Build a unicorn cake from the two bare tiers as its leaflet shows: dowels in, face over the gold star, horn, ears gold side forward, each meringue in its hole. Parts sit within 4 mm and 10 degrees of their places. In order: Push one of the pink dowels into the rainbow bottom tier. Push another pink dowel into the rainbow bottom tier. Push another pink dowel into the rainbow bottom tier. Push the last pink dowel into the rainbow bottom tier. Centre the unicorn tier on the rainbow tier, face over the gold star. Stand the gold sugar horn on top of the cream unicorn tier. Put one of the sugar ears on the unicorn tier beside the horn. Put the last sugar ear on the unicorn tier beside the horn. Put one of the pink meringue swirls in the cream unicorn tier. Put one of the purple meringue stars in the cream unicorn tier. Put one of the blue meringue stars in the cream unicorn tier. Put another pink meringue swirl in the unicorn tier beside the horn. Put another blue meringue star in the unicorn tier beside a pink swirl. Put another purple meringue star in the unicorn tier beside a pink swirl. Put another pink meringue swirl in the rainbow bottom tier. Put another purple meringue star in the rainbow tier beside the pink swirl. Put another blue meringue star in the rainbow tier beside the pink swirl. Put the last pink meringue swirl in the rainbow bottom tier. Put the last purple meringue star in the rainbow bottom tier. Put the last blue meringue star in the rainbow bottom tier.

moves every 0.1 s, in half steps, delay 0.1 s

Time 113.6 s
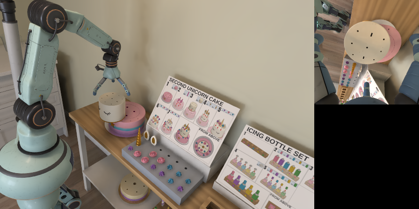C533 R450659519500600500581500559142t500398633i588551634m412551634e407553458

R498518501500506500500t500502502i498498502m502498502
R495538503500512500500t500505504i495497504m505497504
R496552505500512500500t500505504
R497558503500508500500t500505504i495497504m504498503
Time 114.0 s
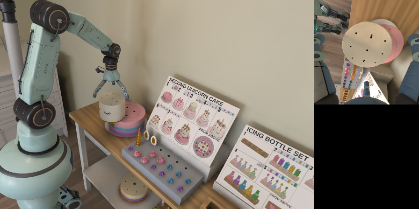C533 R450664519500600500584500554142t500402636i585549636m415549636e408554460

R498552499t500504503i496498503m504498503
R500540500t500503501i496498503m505497503
R500522500t500502501i499499501m502499502
Rt500503502i497498502m503498502
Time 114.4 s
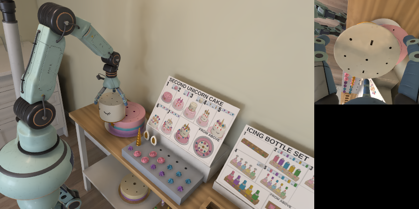C533 R450675519500600500585500552142t500407639i580547640m420546640e412557465

Rt500505503i493496503m506496503
R500500500t500499500i498499501m501499501
Rt500502501i496498503m504498503
Rt500503502i501501501m500500501
